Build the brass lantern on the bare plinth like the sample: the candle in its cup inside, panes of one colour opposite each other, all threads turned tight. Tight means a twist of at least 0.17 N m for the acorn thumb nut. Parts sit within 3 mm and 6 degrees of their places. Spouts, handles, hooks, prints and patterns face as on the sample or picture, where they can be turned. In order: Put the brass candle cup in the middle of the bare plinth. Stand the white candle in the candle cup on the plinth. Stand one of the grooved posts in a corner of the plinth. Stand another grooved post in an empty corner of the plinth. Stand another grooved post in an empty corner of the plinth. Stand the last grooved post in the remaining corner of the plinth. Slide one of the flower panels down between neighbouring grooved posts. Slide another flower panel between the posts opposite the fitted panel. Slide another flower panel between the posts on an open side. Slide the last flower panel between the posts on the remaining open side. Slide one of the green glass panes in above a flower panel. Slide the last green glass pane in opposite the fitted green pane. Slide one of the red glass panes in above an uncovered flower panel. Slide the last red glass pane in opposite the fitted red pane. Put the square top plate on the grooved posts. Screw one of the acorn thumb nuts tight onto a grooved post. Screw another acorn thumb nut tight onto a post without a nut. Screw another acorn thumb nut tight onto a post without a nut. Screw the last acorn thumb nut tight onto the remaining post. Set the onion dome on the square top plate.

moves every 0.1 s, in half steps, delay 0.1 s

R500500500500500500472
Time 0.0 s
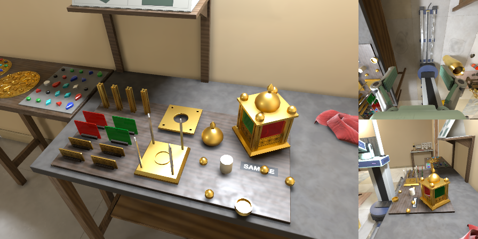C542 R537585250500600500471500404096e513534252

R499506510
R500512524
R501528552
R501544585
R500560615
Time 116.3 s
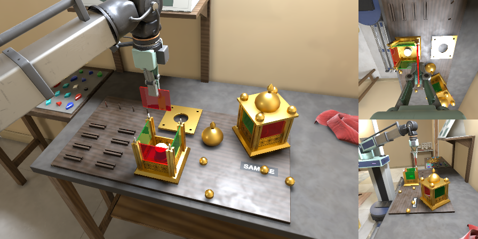C542 R480600392500600500529500596002e463548374

hold
hold
hold
hold
R498514500
R498530500
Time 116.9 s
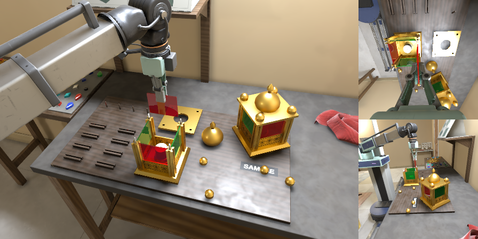C542 R482603391500600500529500596002e464550373

R498542500
R500544500
R500546500
R500552500
R500570500
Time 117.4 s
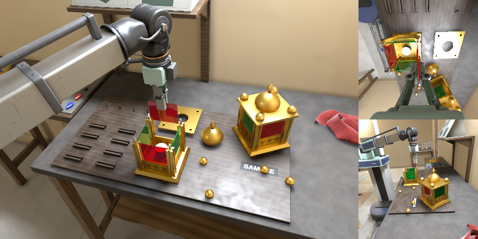C542 R481611391500600500529500596002e464558373

R500584500
R500580500
R500562500
R500534500
hold
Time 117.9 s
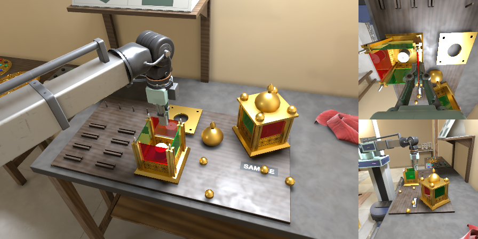C542 R482626391500600500529500596002e464571373

R500504500
hold
hold
R500502500500500500510
R500502500500500500509
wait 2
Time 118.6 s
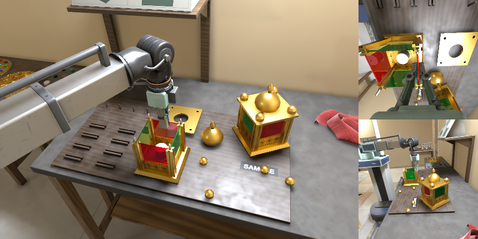C542 R482628391500600500529500596015e464571373

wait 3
R500500500
hold
hold
R500482500
R500462500
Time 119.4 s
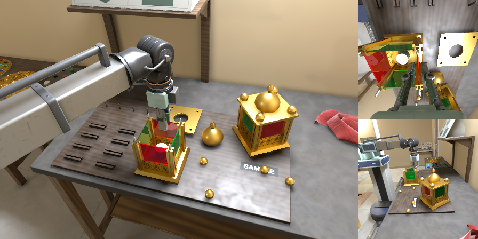C542 R481627391500600500529500596015e464571373

R500432504
R499416510500504500540
R497432534500520500540
R494464560500542500540
R491502590500566502540
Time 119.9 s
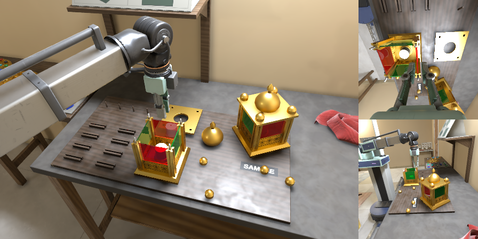C542 R481614394500600500534499594031e464559377

R489526607500584502539
R489544607500590500500
R490556597500586500500
R493576570500566500500
R497598544500544500500
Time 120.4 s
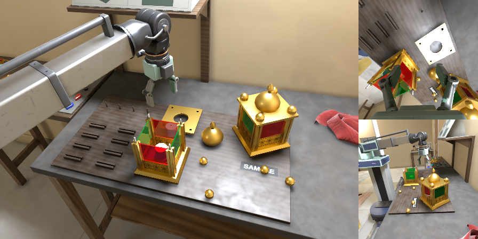C542 R479621415500600500580500559081e463567397

R498622520
R499632508
R500614502
R500582500
R500546500
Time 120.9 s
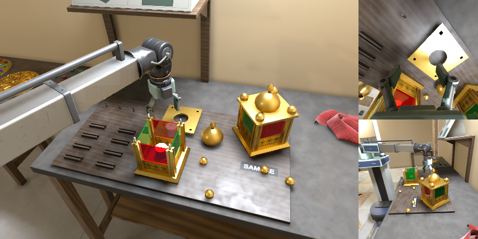C542 R479644419500600499588500548081e463585399

hold
hold
hold
hold
R500512500
R500524500
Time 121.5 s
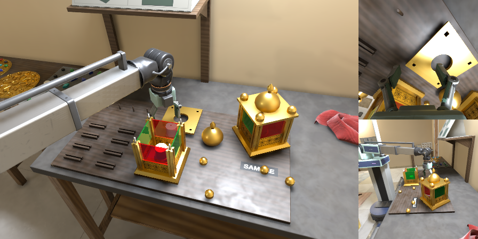C542 R479649419500600500588500548081e463590399

R500534500
R500536500
R500526500
hold
hold
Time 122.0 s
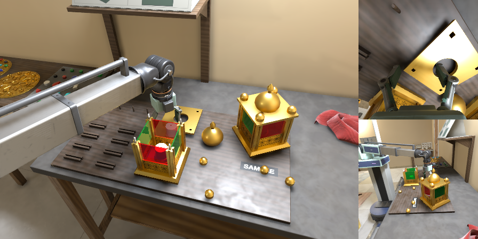C542 R479656419500600500588500548081e463596399

R500500500500500500460
R500500500500500500460
R500500500500500500460
hold
R500500500500500500460
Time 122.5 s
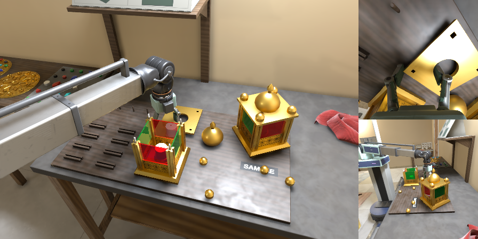C542 R479656419500600500588500548067e463596399

R500500500500500500490
R500500500500500500490
R500500500500500500490
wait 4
R500496500500500504500
R500492500497500506500
R500484500495502512500
R500478500490500517500
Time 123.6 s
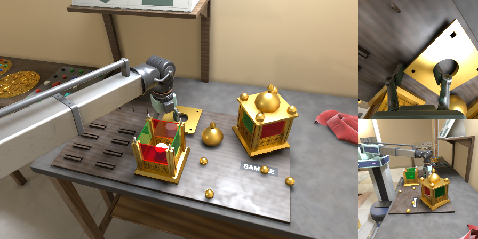C542 R479655419498600499588502548066e465595400

R502472500488500521500
R502468500488500523500
R504466502488500523500
R504466502488500519500
R504460500491500513500
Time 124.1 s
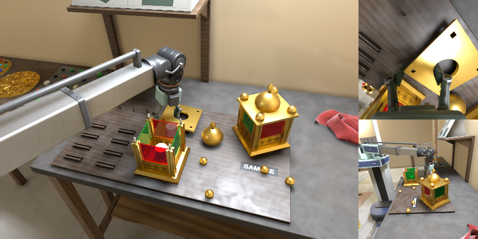C542 R479650419484598491586518547066e472592404

R502460500495500508500
R502460500
R500466500
R500476500
R500484500
